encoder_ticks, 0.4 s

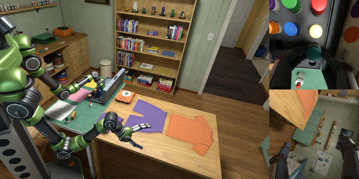R joints 18 12 123 -12 -100 -20, 624 -416 1120, 91 -27 -31, 38 26 89, 126, tips 0 -75 146, 12 74 147, -12 74 147. L joints 26 19 82 38 -86 111, 581 392 857, 0 0 -100, 71 -70 0, 33, tips 0 25 145, 12 -25 147, -12 -24 146. Torso joints 658. Base. Camera 274 -916 1895, 38 72 -58, 90 -43 6
2251,2181,3447,1906,905,1825,126,0,-75,146,12,74,147,-12,74,147,2347,2261,2976,2477,1072,3310,33,0,25,145,12,-25,147,-12,-24,146,658,0,0,2048

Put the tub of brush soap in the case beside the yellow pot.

2251,2181,3447,1906,905,1825,126,0,-75,146,12,74,147,-12,74,147,2347,2261,2976,2477,1071,3310,43,0,31,145,12,-30,147,-12,-30,146,658,0,0,2048
